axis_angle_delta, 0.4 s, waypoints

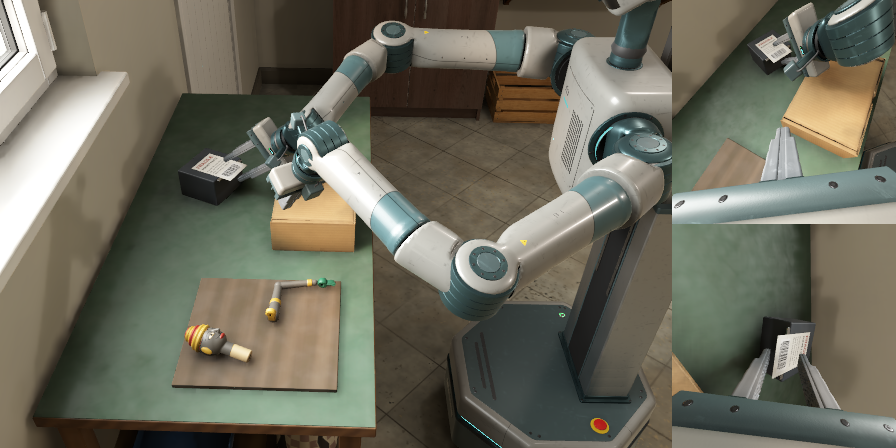R 875 -77 91, 71 -34 -62, 56 -27 79, 48. L 732 171 175, 32 -48 -82, -83 -56 0, 0. Base. Camera 611 1220 967, 1 -78 -63, -100 -2 0

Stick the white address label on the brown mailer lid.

right position: 0.1 -0.1 -0.1; rotation: -0.72 -0.46 0.52 0.1; gripper: 1.3
left position: 0.0 0.0 0.0
base: 0.0 0.0 0.0
